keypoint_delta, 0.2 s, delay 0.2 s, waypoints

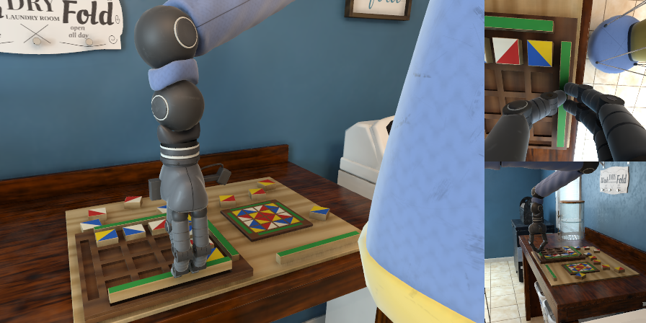R -96 340 532, -1 100 0, 45 0 -89, 0, tips 0 -10 176, 15 7 178, -15 7 177. Base. Camera 1310, 0 29 96, 100 -1 0

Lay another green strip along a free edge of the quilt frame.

R500503501500500500500500500t500506498i500495498m500496498 B500500500
